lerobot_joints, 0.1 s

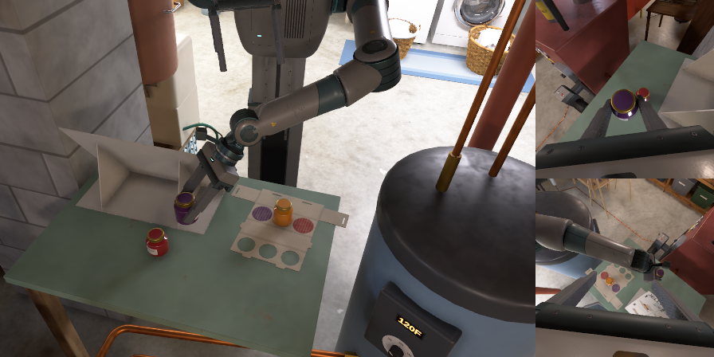R joints 141 30 -114 127 -81 59 73, 526 -65 503, 47 18 -87, 37 -93 0, 128. L joints 88 3 -108 75 81 -33 -162, 710 -216 198, 30 -56 -77, -89 -46 0, 56. Torso joints 910. Base. Camera 1425 -8 951, -75 -1 -67, -4 100 3
{"right_j1.pos": 141.2, "right_j2.pos": 29.9, "right_j3.pos": -113.6, "right_j4.pos": 127.1, "right_j5.pos": -81.1, "right_j6.pos": 58.6, "right_j7.pos": 72.7, "right_grip.pos": 100, "left_j1.pos": 88.3, "left_j2.pos": 2.6, "left_j3.pos": -108.2, "left_j4.pos": 75.2, "left_j5.pos": 80.7, "left_j6.pos": -33.1, "left_j7.pos": -161.9, "left_grip.pos": 44, "t1.pos": 910.3, "forward.pos": 0.0, "left.pos": 0.0, "turn_left.pos": 0.0}

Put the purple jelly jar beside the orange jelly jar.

{"right_j1.pos": 141.3, "right_j2.pos": 29.9, "right_j3.pos": -113.6, "right_j4.pos": 127.1, "right_j5.pos": -81.0, "right_j6.pos": 58.6, "right_j7.pos": 72.7, "right_grip.pos": 100, "left_j1.pos": 87.0, "left_j2.pos": 8.5, "left_j3.pos": -109.5, "left_j4.pos": 85.1, "left_j5.pos": 78.6, "left_j6.pos": -30.8, "left_j7.pos": -165.1, "left_grip.pos": 35, "t1.pos": 910.4, "forward.pos": 0.0, "left.pos": 0.1, "turn_left.pos": 0.0}
